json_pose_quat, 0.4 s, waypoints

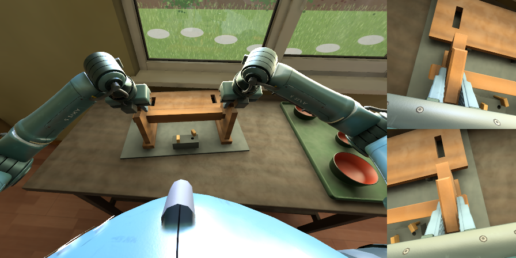R 515 -166 155, 49 3 -87, 1 -100 -3, 20. L 515 148 156, 50 -3 -86, 0 -100 4, 20. Base. Camera 109 -6 478, 68 -5 -74, -7 -100 0
{"right": {"position": [0.515, -0.166, 0.155], "rotation": [0.015, -0.967, -0.001, -0.255], "gripper": 0.020}, "left": {"position": [0.515, 0.148, 0.156], "rotation": [0.018, 0.965, 0.007, 0.261], "gripper": 0.020}, "base": [0.000, 0.000, 0.000]}

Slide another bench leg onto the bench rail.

{"right": {"position": [0.513, -0.136, 0.157], "rotation": [0.034, -0.966, -0.005, -0.256], "gripper": 0.000}, "left": {"position": [0.514, 0.136, 0.157], "rotation": [0.030, 0.965, -0.003, 0.260], "gripper": 0.000}}
